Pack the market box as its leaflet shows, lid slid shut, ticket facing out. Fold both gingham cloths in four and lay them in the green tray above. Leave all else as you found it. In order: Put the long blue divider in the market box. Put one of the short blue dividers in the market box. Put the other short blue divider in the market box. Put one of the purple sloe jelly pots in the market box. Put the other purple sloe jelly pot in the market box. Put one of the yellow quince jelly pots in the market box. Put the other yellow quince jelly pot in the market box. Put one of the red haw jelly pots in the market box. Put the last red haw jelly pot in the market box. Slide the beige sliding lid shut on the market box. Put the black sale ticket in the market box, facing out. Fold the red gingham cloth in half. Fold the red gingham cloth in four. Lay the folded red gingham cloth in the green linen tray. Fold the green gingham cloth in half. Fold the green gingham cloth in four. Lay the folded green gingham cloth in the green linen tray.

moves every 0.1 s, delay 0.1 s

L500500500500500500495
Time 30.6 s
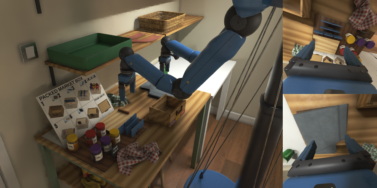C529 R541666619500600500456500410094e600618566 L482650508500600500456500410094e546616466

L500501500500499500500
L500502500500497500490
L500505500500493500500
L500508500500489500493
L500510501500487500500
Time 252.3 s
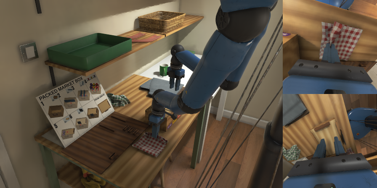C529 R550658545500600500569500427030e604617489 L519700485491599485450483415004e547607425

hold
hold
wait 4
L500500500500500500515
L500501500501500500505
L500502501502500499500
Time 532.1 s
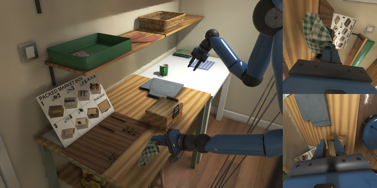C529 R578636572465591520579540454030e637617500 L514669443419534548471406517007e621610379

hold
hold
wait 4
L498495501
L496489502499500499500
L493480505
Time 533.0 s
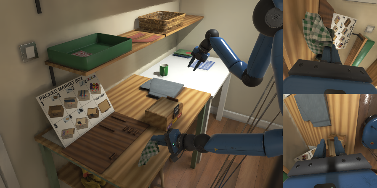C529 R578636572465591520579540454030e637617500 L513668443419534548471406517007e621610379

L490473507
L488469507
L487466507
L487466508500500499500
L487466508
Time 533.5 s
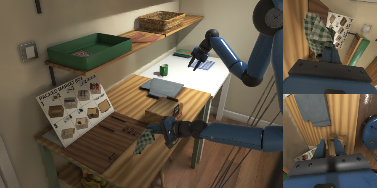C529 R578636572465591520579540454030e637617500 L508654446419535548470406518007e621610379

L487466508
L487466508499500500500
L487466508
L487466508500500499500
L487466507
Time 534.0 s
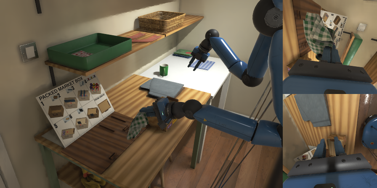C529 R578636572465591520579540454030e637617500 L501635451420536547469407519007e616612382

L487466507
L487467508499500499500
L487466508
L487466508
L487467508500500499500
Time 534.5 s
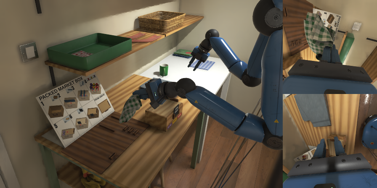C529 R578636572465591520579540454030e637617500 L493616455420538547467408520007e606616388

L487466508499500498500
L487466508
L488466508
L488466507499500499500
L487466507
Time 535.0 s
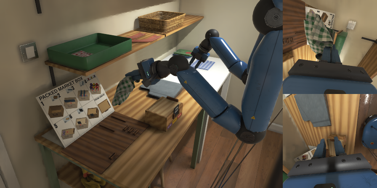C529 R578636572465591520579540454030e637617500 L486597459421540547466408520007e590618398

L487466508500500499500
L488467508500500499500
L489467507499500499500
L489468506499500498500
L490469506499500498500
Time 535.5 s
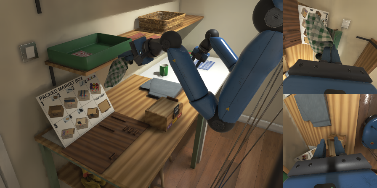C529 R578636572465591520579540454030e637617500 L479578463422542546464409522007e569615410

L490470506499500498500
L491470506
L491471505499500499500
L492473505499500499500
L494480503499500499500
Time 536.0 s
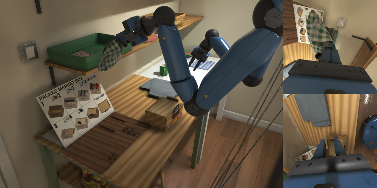C529 R578636572465591520579540454030e637617500 L474562467423545546461411523007e550606421

L497487502
L499493501
hold
hold
hold
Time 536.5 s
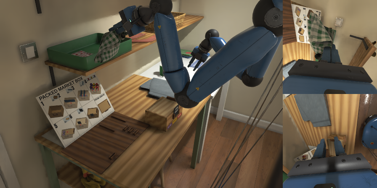C529 R578636572465591520579540454030e637617500 L472555468424547545460411524007e543601425

hold
hold
hold
hold
B505499500
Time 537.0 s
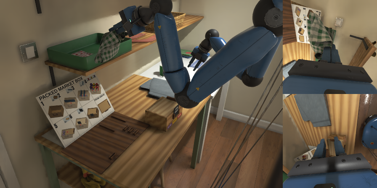C529 R578636572465591520579540454030e637617500 L472555468424547545460411524007e544602425

B512498500
L498501501500500499500 B519497500
B524496499
B528495499
B530495500
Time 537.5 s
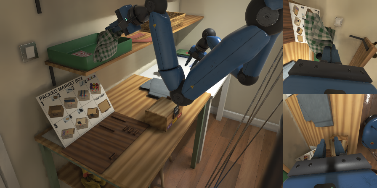C529 R573635577465591520579541454030e631617505 L467555472424547545460412524007e537601430

B530495500
B527496499
B523497499
B517497500
B511498500
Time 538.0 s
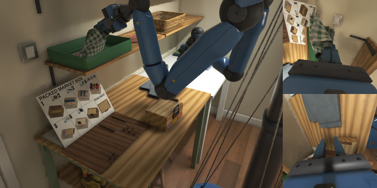C529 R560636588465592520579540454030e619617515 L453556484424547545459412524007e525601440

B505499500
B505496500
B511491500
B519486500
B525482500
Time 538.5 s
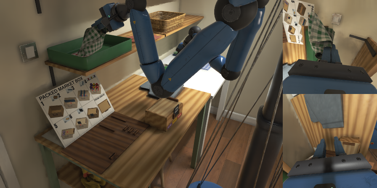C529 R558635591465591521579541454030e616617520 L451555486424547546460412524007e522601445

B529479500
B530478500
B528479500
B524482500
B519487500
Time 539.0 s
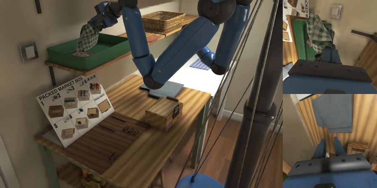C529 R549636611465592520579540454030e609617537 L442556506424547545459412524007e515601462

B512492500
hold
hold
hold
hold
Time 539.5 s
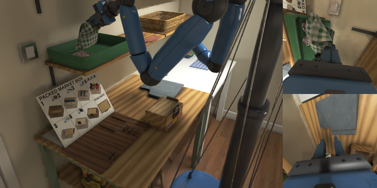C529 R547636616465592520579540454030e606617543 L440556512424547545459412524007e512601469

hold
hold
hold
hold
hold
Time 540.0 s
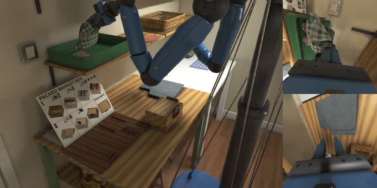C529 R547636616465592520579540454030e606617543 L440556512424547545460412524007e512601469

hold
hold
hold
hold
hold
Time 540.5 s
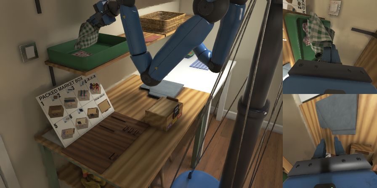C529 R547636616465591520579540454030e606617543 L440555511424547545460412524007e512601469

hold
hold
hold
hold
hold
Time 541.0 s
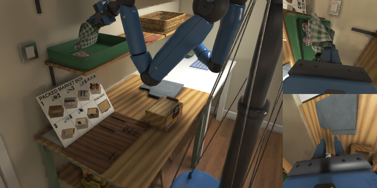C529 R547636616465591520579540454030e606617543 L440556511424547545460412524007e512601469

hold
hold
hold
hold
hold
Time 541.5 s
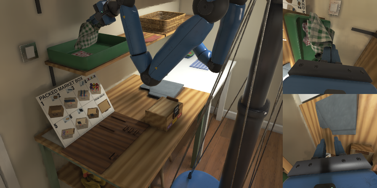C529 R547636616465591520579540454030e606617543 L440556511424547545460412524007e512601469

hold
hold
hold
hold
hold
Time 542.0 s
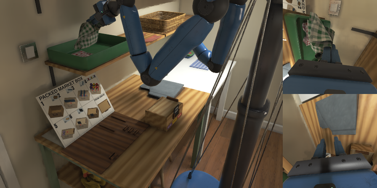C529 R547636616465591520579540454030e606617543 L440556511424547545460412524007e512601469

hold
hold
hold
hold
hold
L502500505
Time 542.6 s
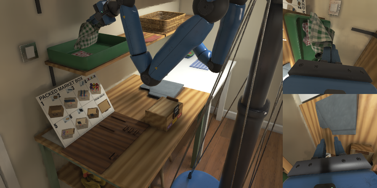C529 R547636616465591520579540454030e606617543 L440556511424547545460412524007e512601469

L503500511
L505501519499500499500
L508501526
L509501530
L509501531500499499500
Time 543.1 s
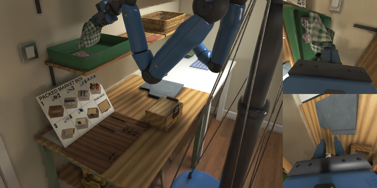C529 R547636616465591520579540454030e606617543 L442556519425548545459412525007e513600473

L509502531
L509502531499500499500
L508502532
L506503532499500499500
L503505531499500498500
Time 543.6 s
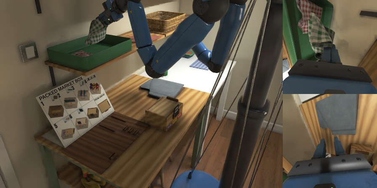C529 R547636616465591520579540454030e606617543 L447557537425550544457413525007e517598483

L500506531499500498500
L499507532499500498500
L498507532499500498500
L498508531499500498500
L497508531499500497500
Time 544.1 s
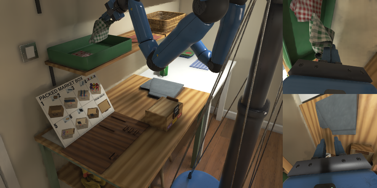C529 R547636616465591520579540454030e606617543 L447561555427554542454416527007e519593492

L496508529498501497500
L493508526498501497500
L490509523498500497500
L487510520498500497500
L485510517498500496500
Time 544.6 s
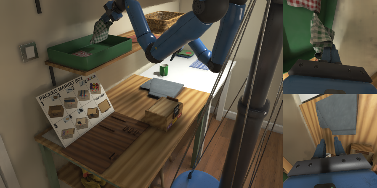C529 R547636616465591520579540454030e606617543 L443566571430559540449420530007e517586499

L484510516498500496500
L484510516498501496500
L484509515498501496500
L485509513498500496500
L486509510498500495500
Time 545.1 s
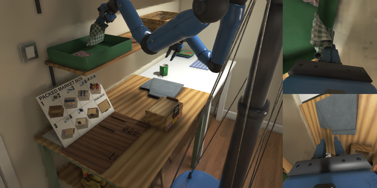C529 R547636616465591520579540454030e606617543 L434572580436566538443425534007e512576504

L487509508498500496500
L489508506498500497500
L492505504498500497500
L495503502
hold
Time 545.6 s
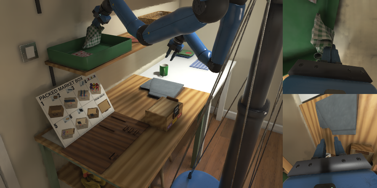C529 R547636616465591520579540454030e606617543 L427577585441573535438431537007e507567507

hold
hold
hold
hold
hold
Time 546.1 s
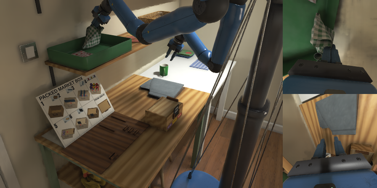C529 R547636616465591520579540454030e606617543 L427577585441573535437431537007e507567507

hold
hold
L499501501
L497502502500500499500
L495503503
L493505504499500499500
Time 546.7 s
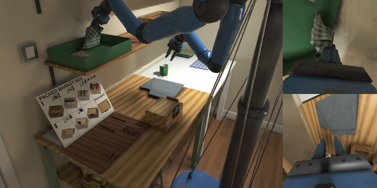C529 R547636616465591520579540454030e606617543 L426578586441573535437432537007e506566507

L494507503
L497506502500500499500
L501507500500500499500
L504507498499500499500
L506507496
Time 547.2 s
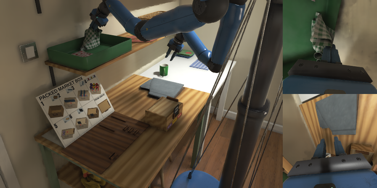C529 R547636616465591520579540454030e606617543 L424582587443575534436434538007e505563507

L508507496500500499500
L509508495499500498500
L509507495
L509506495499500499500
L509506495499500498500
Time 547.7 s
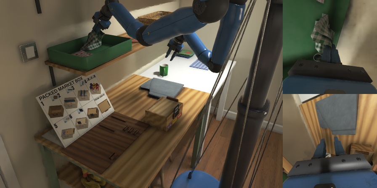C529 R547636616465591520579540454030e606617543 L429586584444577533434436539007e507568506

L507504497
L504503498
L502501499
hold
hold
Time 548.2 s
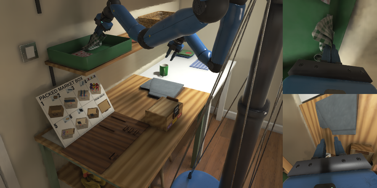C529 R547636616465591520579540454030e606617543 L431588583446577532433437539007e509571505

hold
hold
L501501499499500499500
L503502498498500498500
L505503496498500496500
L507505495497500494500
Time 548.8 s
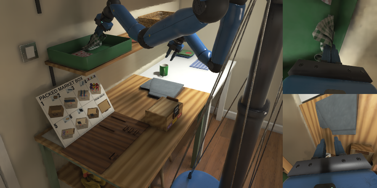C529 R547636616465591520579540454030e606617543 L432589583447579531432439540006e508571505

L508506495496500494500
L509506495496500493500
L509507495496500493500
L508508494495500493500
L508507495495500493500
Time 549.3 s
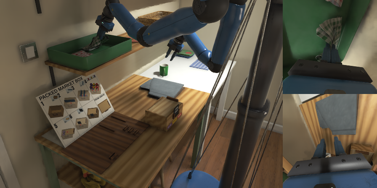C529 R547636616465591520579540454030e606617543 L437592580458587525425451544006e507569506

L507505496496500494500
L506505496497500495500
L504503497499500497500
L502501499500500498500
hold
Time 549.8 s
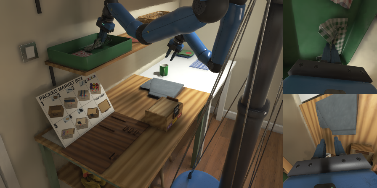C529 R547636616465591520579540454030e606617543 L440595578466592520421460547006e506567506

hold
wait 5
L501500500499500500500
L502501499499500499500
L504503498499500498500
L505505497498500497500
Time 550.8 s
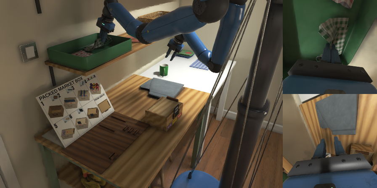C529 R547636616465591520579540454030e606617543 L440596578467593519420462547006e506566507

L506505497498500497500
L506505497498500497500
L506506497498500497500
L506506497499500498500
L506506497
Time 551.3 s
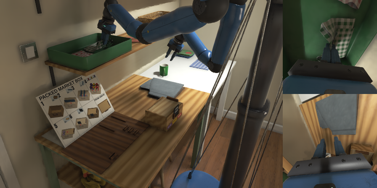C529 R547636616465591520579540454030e606617543 L443599577472595516418468548006e506566507

L505506497500500499500
L504505498
L503504498
L502503498
L502502499
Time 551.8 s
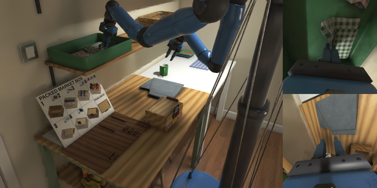C529 R547636616465591520579540454030e606617543 L446602575473595516418469548006e508570506

L501501499
hold
hold
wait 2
L500500500500500501504
L501500500500500501509
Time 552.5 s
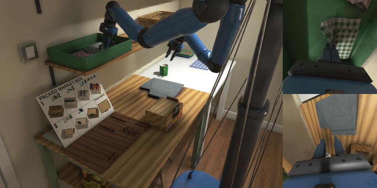C529 R547636616465591520579540454030e606617543 L446602575473595516418469548006e508571505

L502499499501500502500
L502499499502500503510
L502499499502500503500
L501499499502500503504
L502499499502500503500
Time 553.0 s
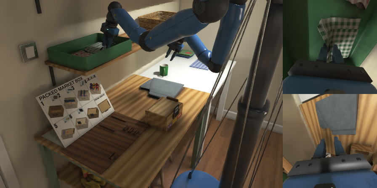C529 R547636616465591520579540454030e606617543 L447602575469593518420464547024e510574504

L503500498501500502505
L502500498
L503500499500500500505
L503500498
L503500498
